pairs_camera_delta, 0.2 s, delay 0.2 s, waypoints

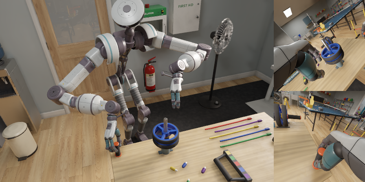R -124 353 1213, 30 90 30, -46 42 -78, 29, tips 21 33 153, 30 84 154, 6 82 155. L 245 85 1239, 7 97 24, 15 -25 96, 34, tips 21 -31 153, 30 -85 154, 5 -85 154. Base. Camera 1774, -8 -84 -54

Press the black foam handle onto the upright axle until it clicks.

R: position x=+0 y=+0 z=+0 rotation rx=+0.0 ry=+0.0 rz=+0.1 grip=-6 thumb thumb_x=+0 thumb_y=+1 thumb_z=+0 index index_x=+0 index_y=-4 index_z=+0 middle middle_x=+0 middle_y=-2 middle_z=+0 | L: position x=+22 y=-24 z=+17 rotation rx=+0.4 ry=-1.4 rz=-1.0 grip=+1 thumb thumb_x=-1 thumb_y=+0 thumb_z=-1 index index_x=+0 index_y=-1 index_z=+0 middle middle_x=+0 middle_y=+0 middle_z=+0 | base forward=+0 left=+0 turn_left=+0.0
